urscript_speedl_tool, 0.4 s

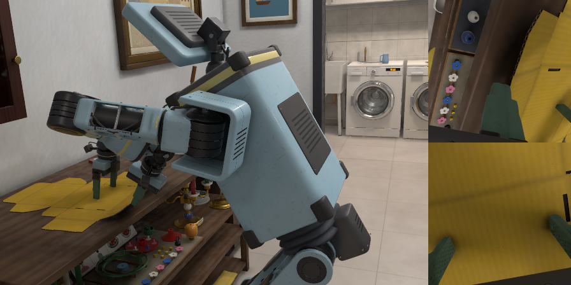R -413 527 1481, -17 98 5, 26 0 97, 109. L -275 512 1313, -47 86 17, -83 -50 23, 0. Base. Camera 1344, -1 25 97, 100 5 0

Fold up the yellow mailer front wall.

speedl(in_tool([0.016, 0.000, -0.036, 0.04, 0.03, 0.02]), a=5) # right
rq_move(0) # right
speedl(in_tool([0.003, -0.025, 0.002, 0.11, 0.05, 0.03]), a=5) # left
rq_move(255) # left
set_base([0.000, 0.000, 0.000])
